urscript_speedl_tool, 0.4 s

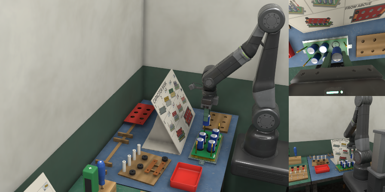R 317 849 1541, 1 100 0, 37 0 93, 33. Base. Camera 1766, 1 43 90, 100 -2 0

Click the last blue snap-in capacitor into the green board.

speedl(in_tool([0.006, -0.009, 0.098, 0.00, 0.01, -0.05]), a=5)
rq_move(255)
set_base([0.000, 0.000, 0.000])
